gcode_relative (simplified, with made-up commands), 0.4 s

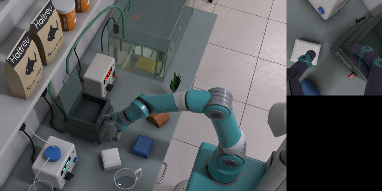R 533 90 178, 56 20 -80, 71 -61 35, 56, tips 0 -38 122, 10 33 123, -10 32 123. Camera 188 786 1526, 16 -55 -82, -94 -35 4

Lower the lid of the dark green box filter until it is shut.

G91 G1 X47.8 Y-29.9 Z46.9 A-11.8 B-6.4 C8.8 S55.7
M100 (thumb) 0.0 3.6 1.0
